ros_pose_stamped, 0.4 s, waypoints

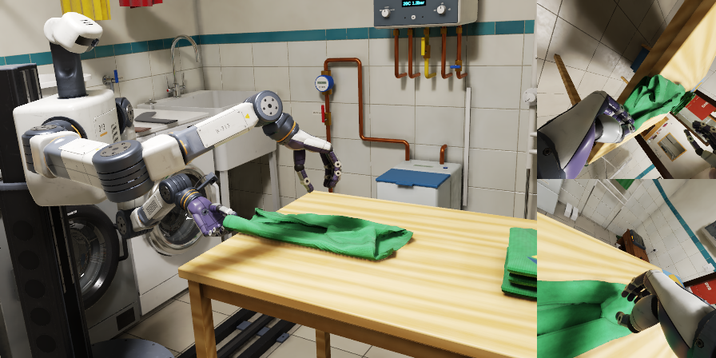R 690 -217 930, 14 -9 -99, 89 45 8, 28, tips 15 25 124, 21 69 125, 4 68 125, -13 69 122, -28 71 109. L 474 -135 825, 66 -70 27, -34 5 94, 0, tips 16 -41 125, 21 -54 126, 4 -46 125, -13 -47 122, -27 -49 109. Base. Camera 704 -1453 1314, -10 95 -28, 99 8 -7
right_pose: {position: {x: 0.6899, y: -0.2168, z: 0.9298}, orientation: {x: 0.522, y: 0.849, z: -0.002, w: 0.083}}
right_gripper: {position: 0.0284}
right_thumb: {thumb_x: 0.0150, thumb_y: 0.0251, thumb_z: 0.1241}
right_index: {index_x: 0.0210, index_y: 0.0686, index_z: 0.1255}
right_middle: {middle_x: 0.0042, middle_y: 0.0684, middle_z: 0.1254}
right_ring: {ring_x: -0.0126, ring_y: 0.0687, ring_z: 0.1218}
right_little: {little_x: -0.0277, little_y: 0.0711, little_z: 0.1092}
left_pose: {position: {x: 0.4737, y: -0.1352, z: 0.8252}, orientation: {x: 0.581, y: 0.162, z: 0.373, w: 0.705}}
left_gripper: {position: 0.0000}
left_thumb: {thumb_x: 0.0164, thumb_y: -0.0408, thumb_z: 0.1248}
left_index: {index_x: 0.0209, index_y: -0.0540, index_z: 0.1264}
left_middle: {middle_x: 0.0044, middle_y: -0.0456, middle_z: 0.1248}
left_ring: {ring_x: -0.0129, ring_y: -0.0473, ring_z: 0.1219}
left_little: {little_x: -0.0272, little_y: -0.0486, little_z: 0.1088}
base: {forward: 0.0000, left: 0.0000, turn_left: 0.000}

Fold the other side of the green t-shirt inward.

right_pose: {position: {x: 0.6636, y: -0.2308, z: 0.9315}, orientation: {x: 0.548, y: 0.835, z: 0.004, w: 0.057}}
right_gripper: {position: 0.0286}
right_thumb: {thumb_x: 0.0150, thumb_y: 0.0253, thumb_z: 0.1241}
right_index: {index_x: 0.0210, index_y: 0.0685, index_z: 0.1255}
right_middle: {middle_x: 0.0041, middle_y: 0.0689, middle_z: 0.1255}
right_ring: {ring_x: -0.0126, ring_y: 0.0688, ring_z: 0.1219}
left_pose: {position: {x: 0.4736, y: -0.1351, z: 0.8249}, orientation: {x: 0.581, y: 0.162, z: 0.373, w: 0.705}}
left_thumb: {thumb_x: 0.0200, thumb_y: -0.0780, thumb_z: 0.1040}
left_index: {index_x: 0.0192, index_y: -0.0305, index_z: 0.1151}
left_middle: {middle_x: 0.0048, middle_y: -0.0372, middle_z: 0.1190}
left_ring: {ring_x: -0.0129, ring_y: -0.0472, ring_z: 0.1219}
left_little: {little_x: -0.0270, little_y: -0.0484, little_z: 0.1087}
